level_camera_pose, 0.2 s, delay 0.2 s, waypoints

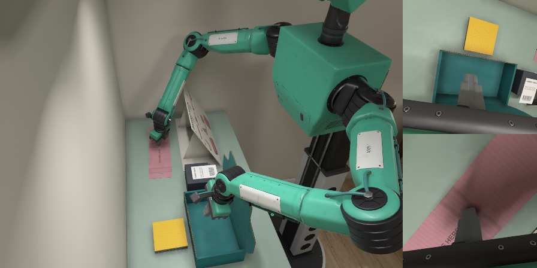R -203 1099 1210, -16 98 16, 53 -5 85, 0. L 35 849 603, -30 94 16, -20 -23 95, 0. Base. Camera 1114, 1 65 76, 100 -2 0
R449775553484598516553495585000 L509712401470594516480477595000 B500500500

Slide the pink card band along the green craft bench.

R449775553485598516553494585000 B500500501
